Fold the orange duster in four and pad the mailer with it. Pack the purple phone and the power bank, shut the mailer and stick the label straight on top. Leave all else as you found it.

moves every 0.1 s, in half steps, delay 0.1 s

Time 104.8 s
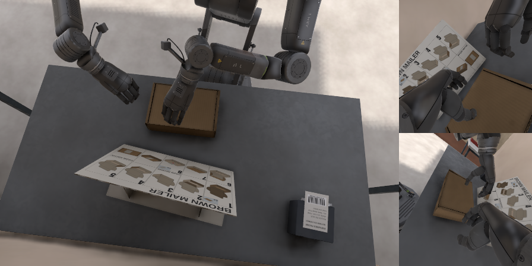C573 R440686345501600500589499455031t515523624i521570626m504570625r487571621l472572609e400635428 L482685327498600496557504582065t515493624i521413625m504413625r488412622l473413610e576662353

L622510433489506523500t500487500i500512500m500512500r500512500l499509499
L620510434489506523500t500488500i500512500m500512500r500512500l500509499
L615514436487506522500t500489500i500511500m500511500r500511500l500510500e639482534
L617516435484504521500t500495500i500503500m500501500r500505500l500506500
L616516438481502518500t500502500i500501500m500501500l500502500
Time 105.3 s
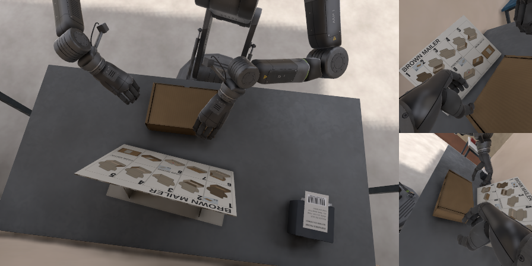C573 R440686344501600500589499455031t515523624i521570626m504570625r487571621l472572609e400635428 L508688312481597488559521578037t515479624i521427625m504427625r488426622l473423609e606662359

L614516440478502517500t500499500i500502500m500503500r500502500l500502500
L614514440476500515500t500492498i500506499m500504499
L617516441476496515500t500499500i500502500m500501500
L616516446473494514500t500497500i500502500m500501500
L617516448471492513500t501490498i500506499m500503500
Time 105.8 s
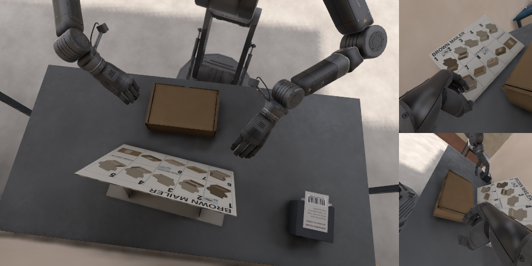C573 R440686344501600500589499455031t515523624i521570626m504570625r487571621l472572609e400635428 L540693295467589468553546571029t515475624i521432625m504430625r488430622l472428609e634654374

L613514449470488511500t500498500i500501500m500501500
L614514451469484509500t499503501i500497501
L615514453469480509500i500495501
L617514454469476507500
L615514455470472507500t500502500
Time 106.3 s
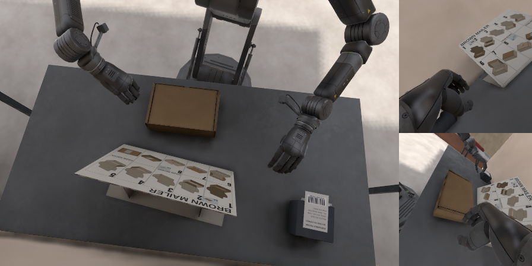C573 R440686344501600500589499455031t515523624i521570626m504570625r487571621l472572609e400635428 L566695283465575445542566563028t515474624i521431626m504431625r488430622l472428609e637660387

L617516454470468507500
L617516454469464507500
L609516459470466507500
L567510475480476503500
L526502488
